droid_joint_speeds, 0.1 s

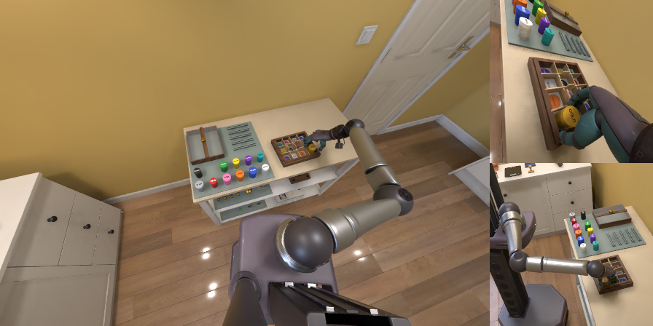R joints 66 100 89 66 -64 71 -71, 584 -206 56, -1 1 -100, 44 90 0, 53, tips 15 12 124, 24 80 126, 7 80 125, -10 42 60, -21 39 55. Torso joints 743. Base. Camera 10 154 813, 51 2 -86, 4 -100 0

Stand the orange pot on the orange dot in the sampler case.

[0.03, -0.14, 0.05, 0.08, 0.08, 0.07, 0.10, 0.49, 0.000, 0.000, 0.000, 0.000, 0.000, 0.000, 0.000, 0.000, 0.000, 0.000, 0.004, 0.019, 0.000, 0.000, 0.000, 0.000, 0.000, 0.000, 0.00]
